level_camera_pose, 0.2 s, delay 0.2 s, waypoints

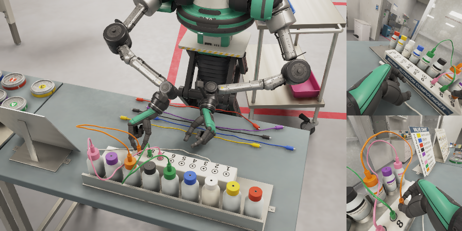R -150 986 1019, -2 78 -63, -100 -4 -1, 2, tips 16 35 124, 16 59 125, 7 45 63, -10 43 56, -22 42 51. L 29 1013 1066, -71 50 -50, -57 0 82, 14, tips 15 -26 124, 15 -68 126, 6 -43 74, -10 -40 66, -21 -39 60. Base. Camera 1072, -2 64 77, 100 3 0
R462747505498578437400496499002t500500500i500500500m500500500r500500500l500500500 L507753517429550450443500582014t500500500i500500500m500500500r500500500l500500500 B500500500

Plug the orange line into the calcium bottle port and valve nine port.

R463747505499578437400498499000t501514496i502486495 L507753516429550450443500582014t500501499i499501499m500500499l500499498
